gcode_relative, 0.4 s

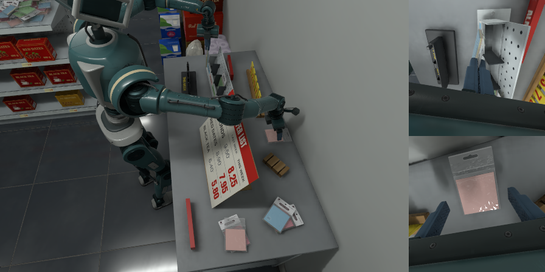R 590 -437 61, 23 -11 -97, -43 -90 0, 98. L 561 134 190, -1 0 -100, 77 -63 -1, 1. Base. Camera -68 -825 993, 30 48 -82, 84 -54 0

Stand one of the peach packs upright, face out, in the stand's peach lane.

T1 G91 G1 X2.3 Y-1.7 Z-30.4 A0.2 B-0.1 C-1.0 S98.3
T2 G91 G1 X24.5 Y-7.0 Z-16.8 A-0.1 B-0.1 C3.3 S0.4
